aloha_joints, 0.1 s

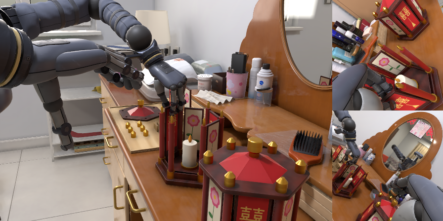R joints 77 109 -70 123 146 -42 -53, 401 -330 322, 33 37 -86, 58 64 50, 96, tips 15 -12 123, 21 106 124, 4 106 125, -13 107 122, -28 104 102. L joints 105 43 -113 112 67 -43 32, 545 106 169, 14 10 -98, -68 73 -2, 1, tips 15 -38 124, 23 -54 125, 6 -54 125, -10 -42 56, -22 -41 51. Torso joints 649. Base. Camera 464 -749 462, 7 94 -32, 100 -7 1
[1.829, 0.755, -1.968, 1.955, 1.161, -0.757, 0.550, 0.01, 0.015, -0.038, 0.124, 0.023, -0.054, 0.125, 0.006, -0.054, 0.125, -0.010, -0.042, 0.056, -0.022, -0.041, 0.051, 1.346, 1.905, -1.216, 2.155, 2.549, -0.733, -0.933, 1.00, 0.015, -0.012, 0.123, 0.021, 0.106, 0.124, 0.004, 0.106, 0.125, -0.013, 0.107, 0.122, -0.028, 0.104, 0.102, 0.649, 0.000, 0.000, 0.000]

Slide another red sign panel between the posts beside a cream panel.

[1.828, 0.755, -1.968, 1.954, 1.164, -0.754, 0.544, 0.00, 0.017, -0.053, 0.119, 0.022, -0.048, 0.123, 0.005, -0.048, 0.122, -0.010, -0.042, 0.056, -0.021, -0.041, 0.051, 1.346, 1.905, -1.216, 2.155, 2.549, -0.733, -0.932, 1.00, 0.015, -0.012, 0.123, 0.021, 0.106, 0.124, 0.004, 0.106, 0.125, -0.013, 0.107, 0.122, -0.028, 0.104, 0.102, 0.649, 0.000, 0.000, 0.000]
